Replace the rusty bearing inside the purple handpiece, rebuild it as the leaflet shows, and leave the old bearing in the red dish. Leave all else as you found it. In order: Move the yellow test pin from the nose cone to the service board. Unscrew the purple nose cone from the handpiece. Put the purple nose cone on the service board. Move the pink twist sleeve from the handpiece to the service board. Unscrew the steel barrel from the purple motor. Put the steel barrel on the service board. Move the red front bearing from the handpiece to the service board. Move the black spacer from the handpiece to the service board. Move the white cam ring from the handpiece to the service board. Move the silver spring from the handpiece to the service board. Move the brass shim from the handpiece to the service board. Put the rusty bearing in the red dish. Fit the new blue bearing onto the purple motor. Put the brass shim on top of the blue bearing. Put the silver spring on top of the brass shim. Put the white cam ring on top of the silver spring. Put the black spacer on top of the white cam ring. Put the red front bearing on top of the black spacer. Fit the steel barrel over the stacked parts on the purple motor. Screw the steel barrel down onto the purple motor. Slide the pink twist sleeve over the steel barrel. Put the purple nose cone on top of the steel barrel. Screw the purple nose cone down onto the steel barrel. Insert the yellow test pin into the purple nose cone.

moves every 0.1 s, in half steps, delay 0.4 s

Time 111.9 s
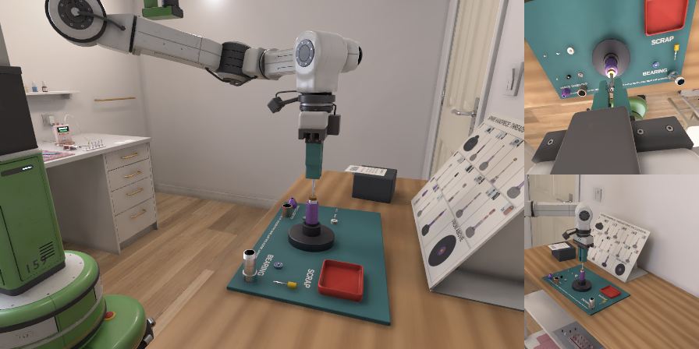C517 R527545398501600500468500405011e484488469

hold
R517502525
R536506552e493496522
R551518573e492494528
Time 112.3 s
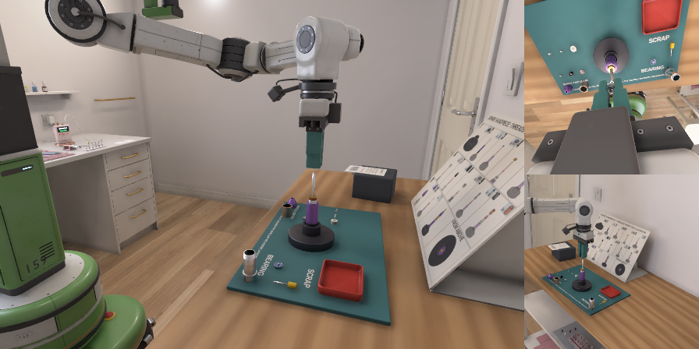C517 R527542398500600499468500405011e484486469

R553530577
R552548574
R548564566
R542576558
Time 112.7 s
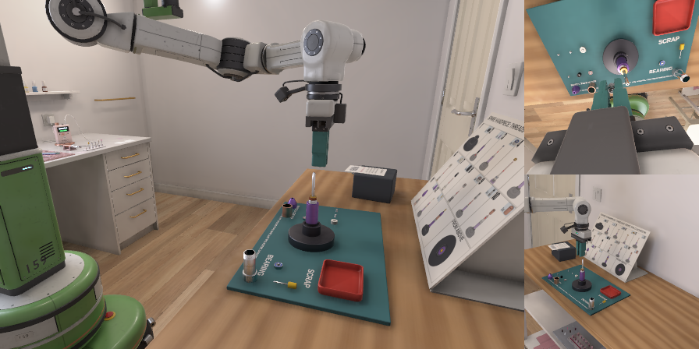C517 R534544407500600500468500405011e483486472

R532580547
R521572530
R513560518
R506556509e500518486
